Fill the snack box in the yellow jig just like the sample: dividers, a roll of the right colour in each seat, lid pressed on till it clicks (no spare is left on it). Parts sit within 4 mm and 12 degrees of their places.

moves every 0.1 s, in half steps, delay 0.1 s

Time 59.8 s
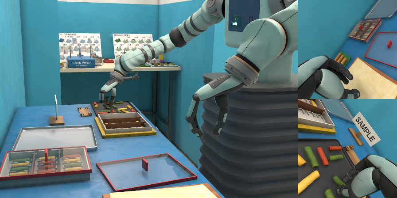C513 R457586601500600500421500439002t512528605i513550605m506536562e533515650 L527549409500600500600500509022t513478605i517444606m503443605e612466404

R500492500
R501484502500500500500t500501500
R502468501
R505454495501502498500
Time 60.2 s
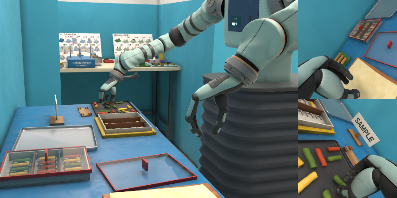C513 R457584601500600500421500439002t513529604i513550605m506537562e533514650 L527549409500600500600500509022t513478605i517444605m503443605e612466404

R522450471504510493500
R540458442506518487500e496498499
R554474421509524484500
R562490409510528480500
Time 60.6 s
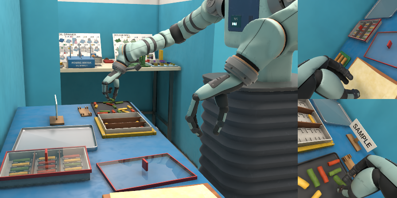C513 R463575592507600503416508447002t513529605i513550605m506537561e533510652 L527549409500600500600500509022t513478605i517444605m503443605e612466404

R565496405510530480500
R565498405510528480500
R562502409510528480500
R557510418509526482500
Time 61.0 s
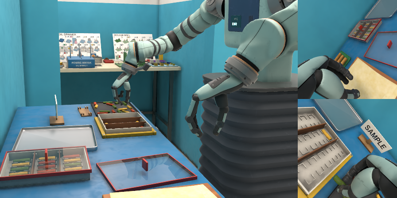C513 R477575572523597507409524467002t513529605i513550605m506537561e527518642 L527549409500600500600500509022t513478605i517444605m503443605e612466404

R540526442507516488500
R525540469504508493500
R513536489
R506526500
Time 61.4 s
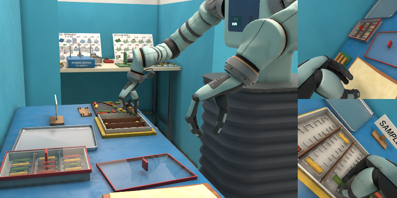C513 R485581560532594509408533479002t513529605i513550605m506537561e524526631 L527549408500600500600500509022t513478605i517444605m503443605e612466404

R505514505
hold
hold
hold
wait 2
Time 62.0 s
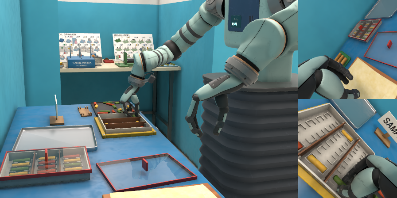C513 R486584561531595509408533478002t513529605i513550605m506537561e525528630 L527549408500600500600500509022t513478605i517444605m503443605e612466404

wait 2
R501502502500498500500
R501506504498496499500t501500500i500499500
R503506503t500499500i500501500
Rt500498500i500502500
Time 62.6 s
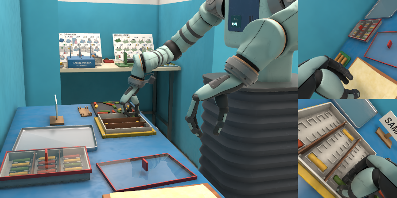C513 R486585561532594509408533477003t513528605i513550605m506537561e525528630 L527549408500600500600500509022t513478605i517444605m503443605e612466404

Rt500497500i500504500
R499498502t500498500
R498494501
R498490501t500498500i499504501
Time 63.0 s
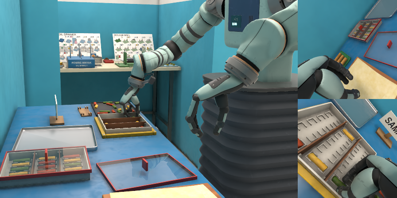C513 R486585561532594508408533477005t513526605i513552604m506537561e525528630 L527549409500600500600500509022t513478605i517444606m503443605e612466404

R498484499t500498500i499502501
R496476501i499500500m500500501
R496462507i500499500
R495454517502504501500
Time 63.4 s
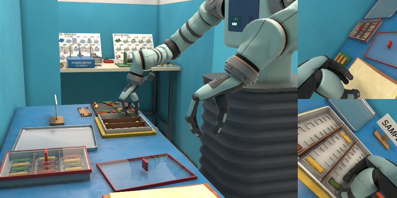C513 R485581561531595509408533477008t513524605i513554605m506536562e524527631 L527549409500600500600500509022t513478605i517444606m503443605e612466404

R487460542502524507500
R480474569503546513500
R479486579506564516500
R479494577509574519500
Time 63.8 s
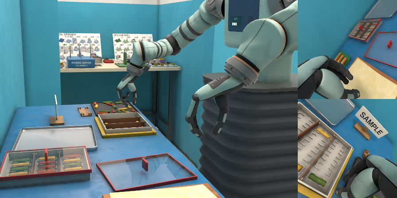C513 R481574572527596503404527500008t513524605i513554605m506536562e525523637 L527549408500600500600500509022t513478605i517444605m503443605e612466404

R480498573509578521500
R481500572509580521500i500501500
R481504570509578521500
R482514566509576521500
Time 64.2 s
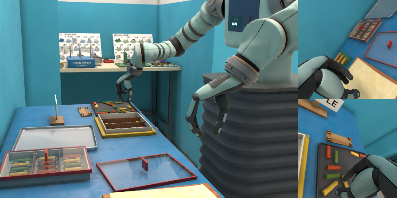C513 R476574587512599497418511556009t513524605i513554605m506537562e530524639 L527549409500600500600500509022t513478605i517444605m503443605e612466404

R489534551508560517500
R494548531508542510500
R500540515505522505500
R503522505
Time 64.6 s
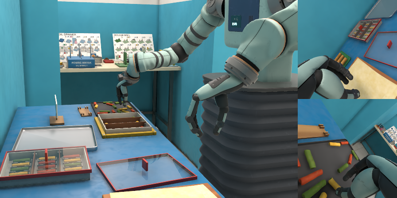C513 R473582597501600499446501584009t513524605i513554605m506537562e533531635 L527549409500600500600500509022t513478605i517444605m503443605e612466404

R502508501
hold
hold
hold
R502506501500498500500
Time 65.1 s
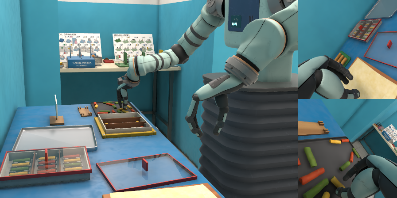C513 R473584597500600500447500585009t513524605i513554605m506537562e534532634 L527549409500600500600500509022t513478605i517444605m503443605e612466404

R502512501500496500500
R502508501499496502500
R501500502
hold
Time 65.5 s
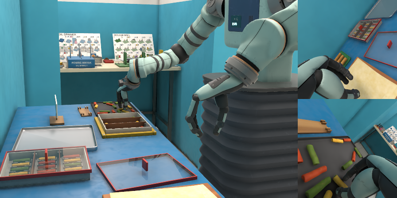C513 R473586597500600500445500584009t513524605i513554605m506537562e534532634 L527549409500600500600500509022t513478605i517444605m503443605e612466404

hold
Rt500503500i500498500
Rt500505500i500496500
R502500501i500496500
Rt500505500i501495500
Rt500505500i501495500
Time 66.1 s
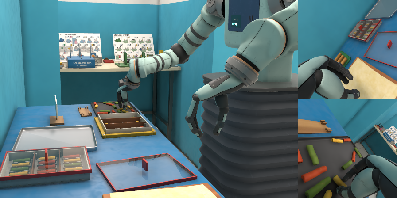C513 R473586597500600500445500584005t513527605i513551605m506537562e534532634 L527549409500600500600500509022t513478605i517444605m503443605e612466404

hold
Rt500502499i500499499m499500499
R501500502
R501496502
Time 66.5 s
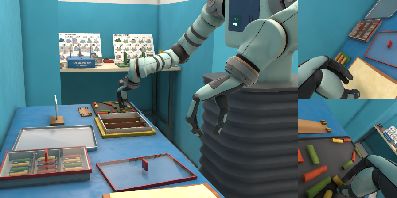C513 R473586597500600500445500584002t513528605i514549606m506537562e534532634 L527549408500600500600500509022t513478605i517444605m503443605e612466404

R499492502m500500499
R499484502
R502466501e497490505
R506452493500494500500
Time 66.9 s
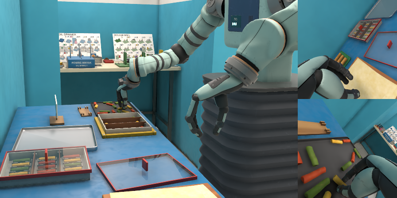C513 R473584597500600500445500584002t513528605i513550605m505537561e534532634 L527549409500600500600500509022t513478605i517444606m503443605e612466404

R511452457500478500500
R519460420501460498500
R524476395501446498500e474502474
R528492381500438500500e467498470
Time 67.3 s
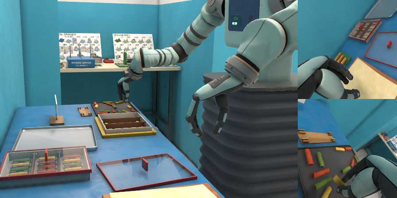C513 R475575588500600500432500573002t513528605i513550605m505537561e532531633 L527549409500600500600500509022t513478605i517444606m503443605e612466404

R529498377500434500500e464496465
R528498379498432499500e461494461
R531498378498432499500e459492458
R531498378498432499500e457490451
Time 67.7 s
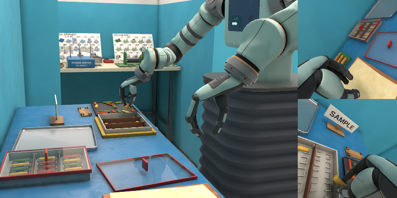C513 R481574561500600501405499532002t513529605i513550605m505537561e524531625 L527549408500600500600500509022t513478605i517444605m503443605e612466404

R528502381496436499500e459488446
R527510391497442497500e465490445
R521526423498462499500e481498456
R511542457498482499500
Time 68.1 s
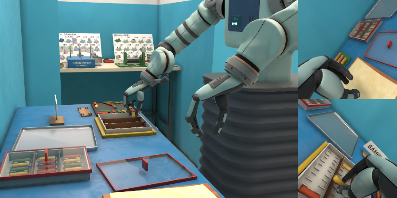C513 R487576535500600501401500485002t513529605i513550605m505537561e516529613 L527549408500600500600500509022t513478605i517444606m503443605e612466404

R505540483498492499500
R502528499
hold
R501502502
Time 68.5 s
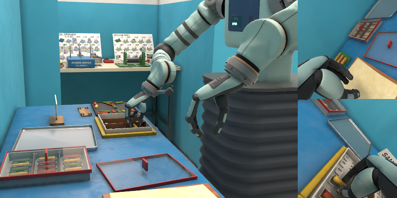C513 R488584529500600501403500477002t513529605i513550605m505537561e516531609 L527549408500600500600500509022t513478605i517444606m503443605e612466404

R501498502498500499500
hold
hold
R499502504
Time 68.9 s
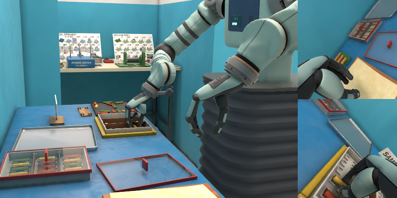C513 R488584529500600500403500477002t513529605i513550605m505537561e516531609 L527549408500600500600500509022t513478605i517444605m503443605e612466404

R499506504t500501500i500499500
R501506502t500499500i500501500
R501502502t500498500i500502500
Rt500498500i500503500
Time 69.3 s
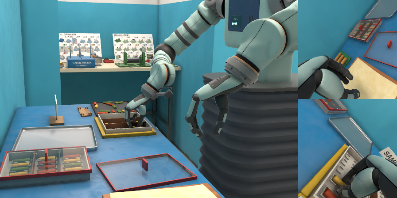C513 R488586529500600500403500477003t513528605i513550605m505537561e516531609 L527549408500600500600500509022t513478605i517444605m503443605e612466404

R501496502t500497500
R502490501
R501484502m500500501
R501468502i499501500
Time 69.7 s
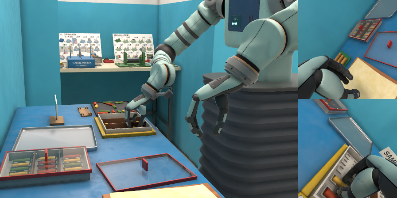C513 R488585529500600500403500477007t513525605i513552605m505537561e516531609 L527549408500600500600500509022t513478605i517444606m503443605e612466404

R499452510
R494450544e490474545
R490460584500498500500i500501500e497458582
R488476608500494500500e510448604
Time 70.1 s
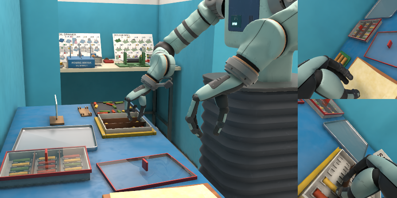C513 R488577533500600500403500477008t513525605i513553605m505537562e515528614 L527549408500600501600500509022t513478605i517444605m503443605e612466404

R488492621500492500500e521438609
R488498623500492500500e528432605
R486498621500492500500e532426596
R485498618500492500500e537422585
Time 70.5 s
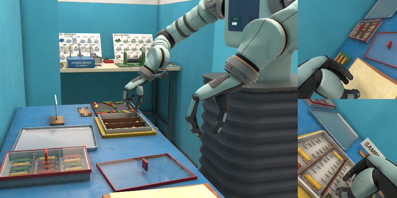C513 R485574558500600500404500471008t513525605i513554605m505537562e519515637 L527549409500600500600500509022t513478605i517444605m503443605e612466404

R485498618500492500500e541418573
R486498621501492498500
R489500619501492498500
R488508615500492500500
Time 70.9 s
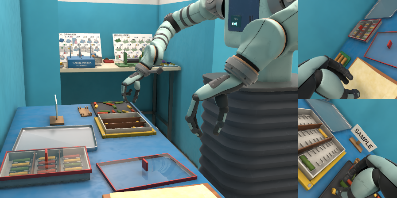C513 R481574584500600500406500465008t513525605i513554605m505537562e528496654 L527549409500600500600500509022t513478605i517444605m503443605e612466404

R489520605500494500500
R493532566
R499540529
R502526509500500500500
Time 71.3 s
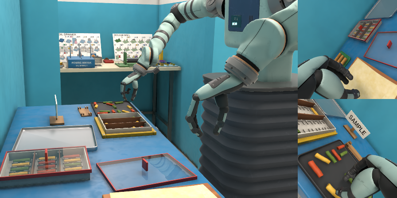C513 R479579605500600500408500461008t513525605i513554605m505537562e535488660 L527549409500600500600500509022t513478605i517444606m503443605e612466404

R502506501
hold
hold
hold
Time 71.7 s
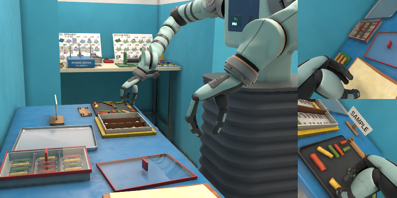C513 R479583606500600500408500461008t513525605i513554605m505537562e535491660 L527549409500600500600500509022t513478605i517444606m503443605e612466404

hold
R500506500
R500512500
R501512502
R502508501
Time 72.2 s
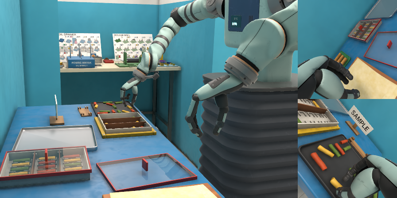C513 R479584606500600500408500461008t513525605i513554605m505537562e535492659 L527549409500600500600500509022t513478605i517444606m503443605e612466404

R502502501
hold
R500498500
R498498499
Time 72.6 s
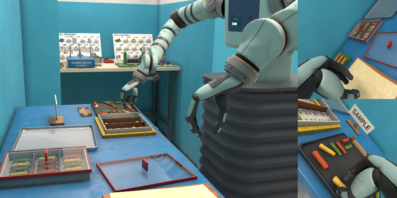C513 R479586606500600500408500461008t513525605i513554605m505537562e535493659 L527549409500600500600500509022t513478605i517444606m503443605e612466404

hold
hold
R502494501
R504494501
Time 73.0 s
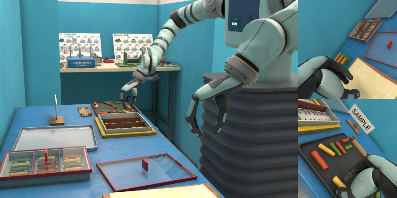C513 R478586606500600500408500461008t513525605i513554605m505537562e535494659 L527549409500600500600500509022t513478605i517444606m503443605e612466404

R504498501
hold
R502500501
hold
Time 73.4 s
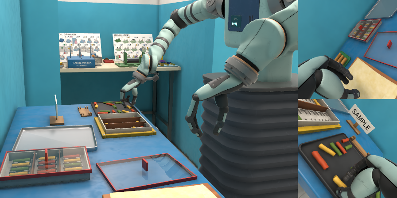C513 R479586606500600500408500461008t513525605i513554605m505537562e535494659 L527549409500600500600500509022t513478605i517444605m503443605e612466404

hold
Rt500503500i500498500
Rt500505500i500496500
R501500502
Rt500506500i500496500
Rt500506500i501496500
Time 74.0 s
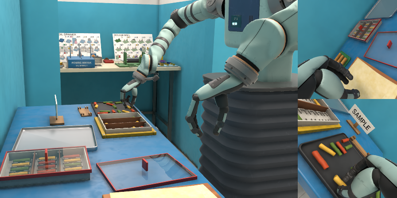C513 R479586606500600500408500461003t513528605i513551605m505537562e535494659 L527549409500600500600500509022t513478605i517444606m503443605e612466404

R500500500t500502499i500499499
hold
R500498500m500500499
R499496502
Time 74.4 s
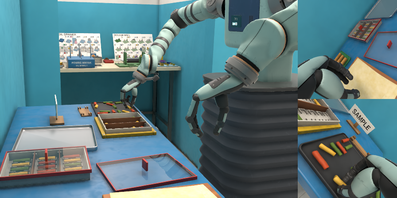C513 R479586606501600500408500461003t513528605i513550605m505537562e535494659 L527549409500600500600500509022t513478605i517444606m503443605e612466404

R499490502
R502482501
R502464499i500499500
R503446488500502500500
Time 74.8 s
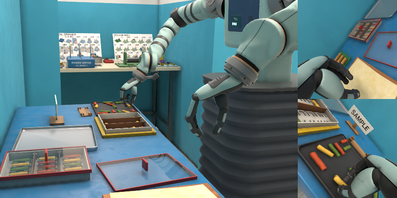C513 R478583606500600500408500461002t513529604i513550605m505537561e535492659 L527549409500600500600500509022t513478605i517444606m503443605e612466404

R504450447500506500500e483488493
R503464402500510500500e465528476
R504480377500512500500e455564459
R504492369500512500500e449584441
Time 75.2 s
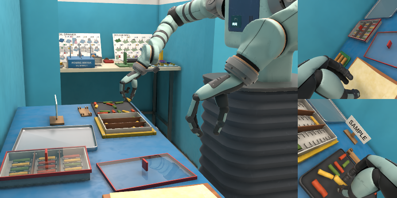C513 R479575591500600500406500467002t513529604i513550605m505537561e531491658 L527549409500600500600500509022t513478605i517444605m503443605e612466404

R506500367499512502500e448592424
R506508375501512502500e453590413
R505526410502510501500
R505542450
